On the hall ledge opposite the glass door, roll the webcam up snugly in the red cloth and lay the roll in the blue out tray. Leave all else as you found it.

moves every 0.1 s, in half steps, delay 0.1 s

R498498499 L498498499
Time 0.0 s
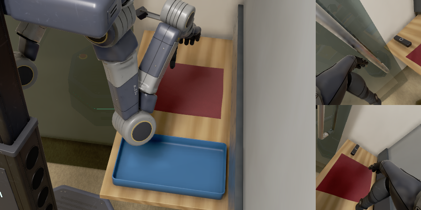C545 R521700504500600500530500595096t515488623i521606624m504606625r487607622l472604602e491711443 L451704554500600500470500405096t515512623i521394624m504394625r487393622l472396602e407706486

B496503497
B485509489
R494498495 B471518479
B462524473
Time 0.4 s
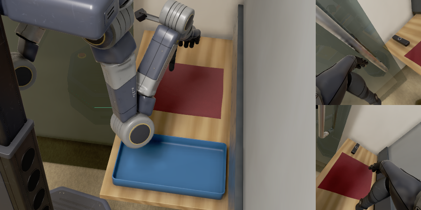C545 R520701500499600499532501595096t515488623i521606624m504606625r487607622l472604602e489711440 L451704552499600499468499405096t515512623i521394624m504394625r487393622l472396602e406706485

L486494489 B460525472
L492498497 B465521476
B477514483
B492506491
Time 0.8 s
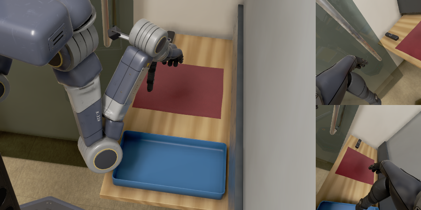C545 R506699477500600501540499592096t515488623i521606624m504606625r487607622l472604602e472711422 L441703534500600501460501408096t515512623i521394624m504394625r487393622l472396602e393706473

B499503487
B497506472
B493511455
B490515445
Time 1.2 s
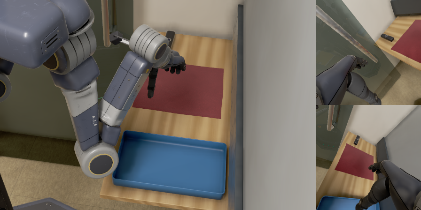C545 R508701472499600499545501589096t515488623i521606624m504606625r487607622l472604602e468711417 L447705533499600499455499411096t515512623i521394624m504394625r487393622l472396602e392706472

B489516442
B490514448
B493510461
B497505480
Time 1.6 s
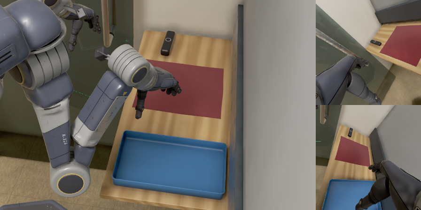C545 R502700451500600500560500580096t515488623i521606624m504606625r487607622l472604602e455711405 L452703521500600500440500420096t515512623i521394624m504394625r487393622l472396602e390706472

B500502490
B503503483
B506507467
B508511451
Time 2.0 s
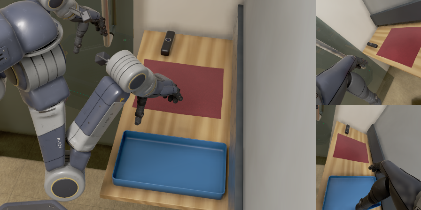C545 R503700445499600500565500576096t515488623i521606624m504606625r487607622l472604602e451711401 L458704519499600500435500424096t515512623i521394624m504394625r487393622l472396602e391706474

B509514441
B510515435
B510515435
B510514439
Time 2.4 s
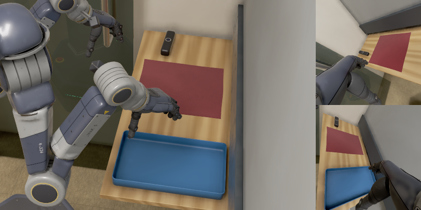C545 R501700433500600500577500564096t515488623i521606624m504606625r487607622l472604602e443711398 L469704513500600500423500436096t515512623i521394624m504394625r487393622l472396602e395706479

B508512449
B506508463
B503504479
B501502490
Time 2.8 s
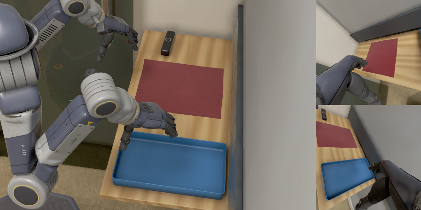C545 R498700423500600500585500552096t515488623i521606624m504606625r487607622l472604602e435711396 L477704507500600500415500448096t515512623i521394624m504394625r487393622l472396602e400706483

B502504488
B505509475
B508515460
B511519448
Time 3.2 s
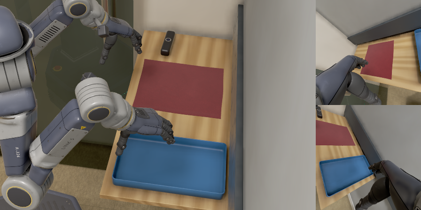C545 R496700418500600500588500547096t515488623i521606624m504606625r487607622l472604602e432711396 L480704503500600500412500453096t515512623i521394624m504394625r487393622l472396602e402706485

B513521439
B514523433
B514524429
B515524428
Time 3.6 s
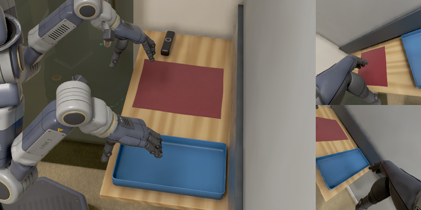C545 R488700410500600500596500530096t515488623i521606624m504606625r487607622l472604602e422711399 L489704496500600500404500470096t515512623i521394624m504394625r487393622l472396602e408706492

B514523431
B513522438
B511519447
B508514458
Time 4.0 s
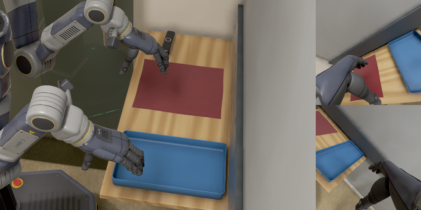C545 R478700401500600500600500508096t515488623i521606624m504606625r487607622l472604602e409711406 L498704485500600500400500492096t515512623i521394624m504394625r487393622l472396602e419706500

B505509471
B503505485
hold
hold
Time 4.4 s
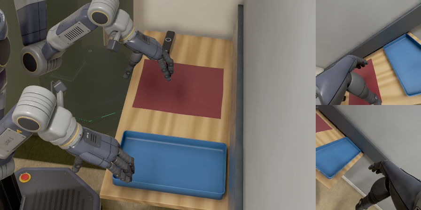C545 R475700399500600500600500502096t515488623i521606624m504606625r487607622l472604602e407711408 L499704482500600500400500498096t515512623i521394624m504394625r487393622l472396602e421706501

hold
hold
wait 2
Li501500500r500511501l500502501
Li502500500m501500500r500542494l502524507
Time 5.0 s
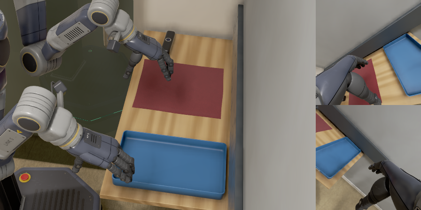C545 R475700399500600500600500502096t515488623i521606624m504606625r487607622l472604602e407711408 L499704482500600500400500498096t515512623i521394624m504394625r487393622l472396602e421706501

Lm502500500r502564467l506554496
Li502500500r503552448l507562468
Lr502523454l504539454
Lr501504475l502512462
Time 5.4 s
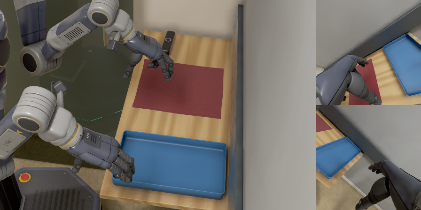C545 R475700399500600500600500502096t515488623i521606624m504606625r487607622l472604602e407711408 L499704482500600500400500498096t515512623i523394624m506394625r489456592l477449599e421706501

hold
Lr500501497
Lr500500498l500500498
Ri501500500r500489501l500498501
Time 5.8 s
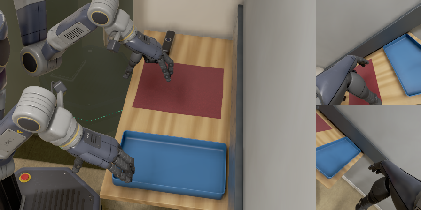C545 R475700399500600500600500502096t515488623i521606624m504606625r487607622l472604602e407711408 L499704482500600500400500498096t515512623i524395624m506394625r490460567l479461561e421706501

Ri502500500m501500500r500458494l502476507
Rm502500500r502436467l506446496
Ri502500500m502500500r503448447l507438468
Rr502477454l504461454
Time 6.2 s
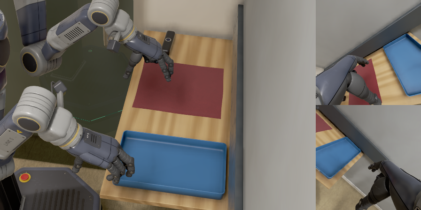C545 R475700399500600500600500502096t515488623i523606624m505606625r488551604l476564606e407711408 L499704482500600500400500498096t515512623i524395624m506394625r490460566l478461560e421706501

Rr501497475l502488462
Rr500500493
Rt500501500i500499500m500499500r500499497 Lt500499500i500501500m500501500
R499500507500498500500t500509501i500488501m500491500l500500498 L506502515504500501500t500491501i500512501m500509500
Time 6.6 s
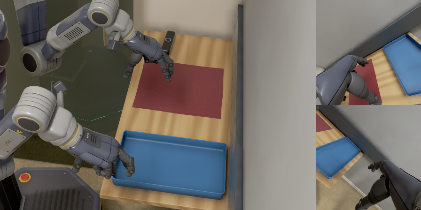C545 R475700399500600500600500502096t515488623i524605624m506606625r490540567l479539561e407711408 L499704482500600500400500498096t515512623i524395624m506394625r490460566l478461560e421706501

R502504514500496500500t500511501i500485501m500488500r500500499 L519506535509502502500t500489501i500515501m500512500
R508508526500490500500t500515501i500487500m500488500e512508530 L533512559515504504500t500485501i500513500m500512500
R512514537500486500500t500513500i500489500m500488500e517510544 L547518580521504506500t500488500i500511500m500512500
R516520551500482500500t500513500i500489500m500488500e511510551 L551522593525504507500t500488500i500505500m500512500
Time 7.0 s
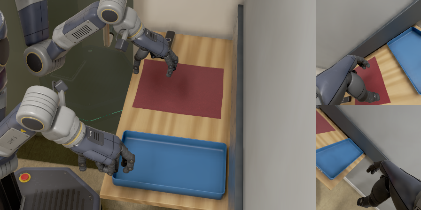C545 R476702403500600500600500508076t515501624i524590625m506594625r490540566l478539560e408712411 L505706491497600509400497500075t515499624i524410625m506406625r490460566l478461560e424706501

R519524560498476499500t500506500i500494500m500488500 L549522597526506505500t500494500i500506500m500510500
R521526564498474499500t500506500i500496500m500495500 L541526598525506504500t500494500i500504500m500505500
R521528567500474500500t500501500i500499500m501500500 L531532600523504503500t500496500i500502500m500501500
R523528568500474500500t500509500i500495500m500498500r500500499l501500499 L523536601520504503500t501486499i499506500m500505499r500499498l501500498
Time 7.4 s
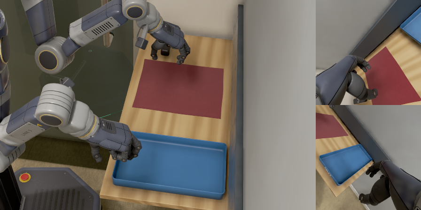C545 R481708416499600500597501525056t515511624i524581625m506582625r490540566l478539560e409713422 L515712513493596528400492503057t515489624i524417625m506417625r490460566l478461560e431705504

R523528568501472498500t500502500i500499500m500498500r500500499l501500500 L517540602520506503500t500497500i500503500m500503500r500499500l501500499
R523528568501472498500t500507500i500496500m500495500l501500499 L508544603519506502500t500490499i500507500m500507499r500500498l501500498
R522528566501474498500t500498500i500502500m500499500r500500501l500499500 L503546604518504504500t499506500i500498500m500498500r500500501l500500501e488512529
R522528566501474498500l500499500 L500546601516504502500e488510526
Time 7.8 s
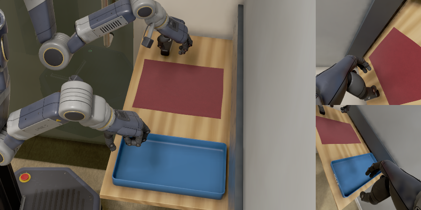C545 R487715433500600500588500547047t515517624i524578625m506579625r490540566l479539559e409713428 L519722540491590544401488505043t515480624i524423625m506422625r490460565l479461558e431708513

R522528566500474500500l500500501 L497546599516504502500i500496500e486512527
R522526563500474500500t500498500l500501500 L495546600517504501500e486510527
R520524559501476498500 L495548600517506501500e489508524
R516518548501482498500 L493546596516506502500
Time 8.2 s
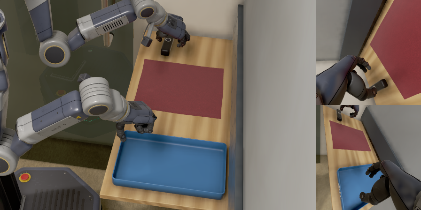C545 R492721445499600500578501562052t515514624i524580625m506580625r490540567l479539560e411713420 L518731559491584553401486507053t515487624i523419625m506419625r490460566l479461560e429710517

R511512534501488498500 L494542592514504501500
R506508522501492498500 L495534572512504501500
R503506515501494498500 L494522546507502501500
R501504508501496498500 L497510523
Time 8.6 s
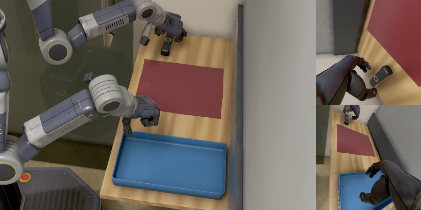C545 R494724452500600500573500569052t515514624i524580625m506580625r490540567l478539560e415712413 L518740578491579561402483508053t515487624i524419625m506418625r490460566l479461560e428711521

L499502507
hold
hold
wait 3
R497498500 L496498499
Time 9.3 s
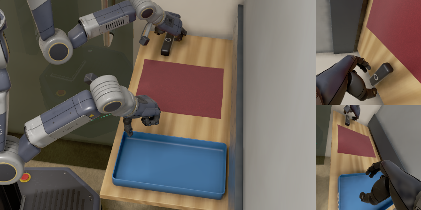C545 R494724453500600500572500570052t515514624i524580625m506580625r490540567l478539560e415712413 L518741579492578562402483508053t515487624i524419625m506418625r490460566l479461560e428711522

hold
hold
L498502499
L499520494502500501500
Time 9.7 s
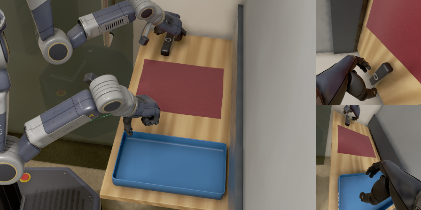C545 R494724453500600500572500570052t515514624i524580625m506580625r490540567l478539560e415712413 L517741579492578562402483508053t515487624i524419625m506418625r490460566l479461560e428711522

L501540493503498500500
L499546494
L498542496
L498524499
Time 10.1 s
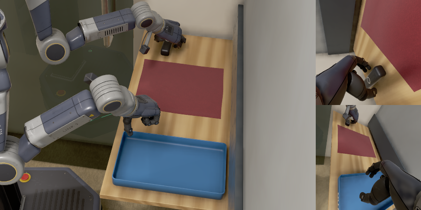C545 R494724453500600500572500570052t515514624i524580625m506580625r490540567l478539560e415712413 L517749578491577563402483507053t515487624i524419625m506418625r490460566l479461560e426712522

hold
L497500500
Lt500495500i500504500m500504500
Li500505500
L499500502t500495500m500504500
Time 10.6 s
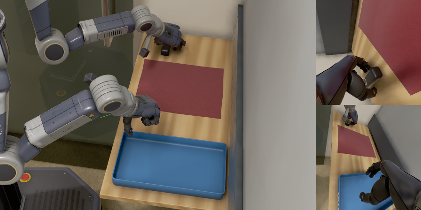C545 R494724453500600500572500570052t515514624i524580625m506580625r490540567l478539560e415712413 L518751578491577563402483507050t515485624i523421625m506420625r490460566l479461560e425712522

Lt500496500i500505500m500504500
Lt500497500i501505500m500504500
Lt500497500i500505500m501504500
Lt500497500i500505500m501504500
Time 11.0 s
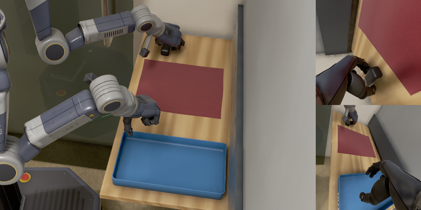C545 R494724453500600500572500570052t515514624i524580625m506580625r490540567l478539560e415712413 L518751578491577563402483507038t515480624i524428625m506426625r490460566l479461560e425712522

Lt500497500i500505500m500504500
Lt500496500i500505500m500504500
Lt500501500i500500499m500504500
Li500499500m500504501
